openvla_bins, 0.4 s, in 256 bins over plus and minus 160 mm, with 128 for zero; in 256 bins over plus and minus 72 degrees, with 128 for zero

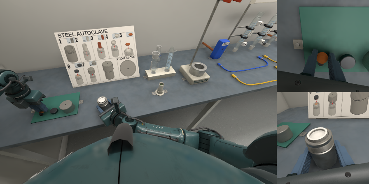R -175 64 554, -66 -33 68, 73 -52 45, 49. L -480 87 541, -1 65 76, 100 -1 2, 24. Base. Head -7 49. Camera 493, 0 -65 -76

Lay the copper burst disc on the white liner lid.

128 128 128 128 128 128 91 130 117 115 130 130 129 43 128 128 128 128 128
